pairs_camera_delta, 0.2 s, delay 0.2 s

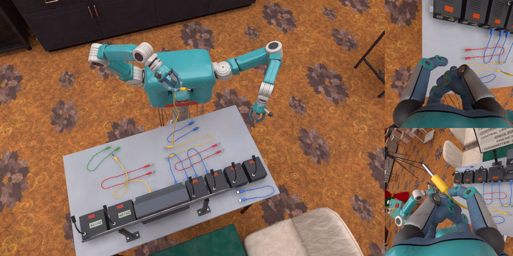R -59 -178 1179, 70 67 25, -45 14 88, 0, tips 0 17 96, 7 0 121, 0 -16 70, -8 0 121. L 373 -44 1573, -13 78 62, -26 57 -78, 0, tips 0 -17 97, 12 0 123, 0 16 70, -12 0 123. Base. Camera 1659, 1 -47 -88

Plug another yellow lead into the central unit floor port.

R: position x=+44 y=-14 z=-3 rotation rx=-4.7 ry=+7.2 rz=-0.3 thumb thumb_x=+0 thumb_y=+6 thumb_z=-11 index index_x=-10 index_y=+0 index_z=-6 middle middle_x=+0 middle_y=-1 middle_z=+6 ring ring_x=+10 ring_y=+0 ring_z=-6 | L: position x=+0 y=+0 z=-1 thumb thumb_x=+0 thumb_y=-7 thumb_z=-12 index index_x=+0 index_y=+0 index_z=+0 middle middle_x=+0 middle_y=+1 middle_z=+7 ring ring_x=+0 ring_y=+0 ring_z=+0 | base forward=+0 left=+0 turn_left=+0.0
